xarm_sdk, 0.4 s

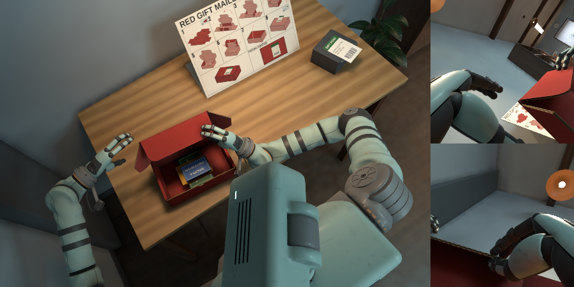R 484 -38 972, 79 62 6, -8 0 100, 6, tips 13 33 103, 18 47 105, 3 55 108. L 554 181 1006, 28 -77 -58, -7 58 -81, 81, tips 12 9 104, 18 -87 105, 3 -88 105. Base. Camera 53 77 1811, 41 -13 -90, -53 -84 -12
right.set_servo_cartesian([484.0, -37.8, 971.9, 86.7, 2.9, 127.9])
right.set_gripper_position(60)
right.move_thumb(12.7, 33.0, 103.3)
right.move_index(18.0, 47.2, 105.4)
right.move_middle(2.6, 55.5, 107.9)
left.set_servo_cartesian([553.7, 181.2, 1006.4, -125.5, 6.4, -164.8])
left.set_gripper_position(850)
left.move_thumb(12.5, 9.0, 103.6)
left.move_index(17.8, -87.5, 104.6)
left.move_middle(3.2, -87.7, 105.2)
base.move(0.0, 0.0, 0.0)

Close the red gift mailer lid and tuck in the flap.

right.set_servo_cartesian([483.2, -36.9, 981.1, 91.7, -1.4, 127.8])
right.set_gripper_position(52)
right.move_thumb(12.6, 29.0, 104.2)
right.move_index(17.5, 48.0, 105.1)
right.move_middle(4.0, 48.1, 104.7)
left.set_servo_cartesian([554.1, 181.5, 1006.0, -125.5, 6.3, -164.8])
left.move_thumb(12.6, 9.2, 103.6)
left.move_index(17.8, -87.7, 104.6)
left.move_middle(3.3, -87.6, 105.2)
